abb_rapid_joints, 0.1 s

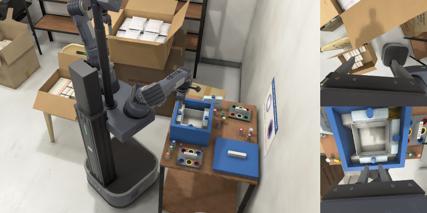R joints -44 -32 -52 134 -47 73 70, 221 -345 194, 0 0 -100, -84 -55 0, 28. L joints 28 -2 -4 98 -18 74 -29, 310 455 292, 0 0 -100, 0 -100 0, 110. Torso joints 512. Base. Camera -754 -1111 1436, 51 48 -72, 71 -71 2
T_ROB_R: MoveAbsJ [-44.1,-32.0,-51.7,134.1,-47.2,73.0,70.4], vmax, fine, tool0;
T_ROB_R: g_MoveTo 28.2;
T_ROB_L: MoveAbsJ [28.4,-2.4,-3.8,98.3,-17.8,73.9,-28.8], vmax, fine, tool0;
T_ROB_L: g_MoveTo 110.0;
Set_torso [511.8];
Set_base [0.0,0.0,0.0];

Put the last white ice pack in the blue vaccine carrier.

T_ROB_R: MoveAbsJ [-43.3,-32.4,-49.0,132.7,-45.6,75.6,70.0], vmax, fine, tool0;
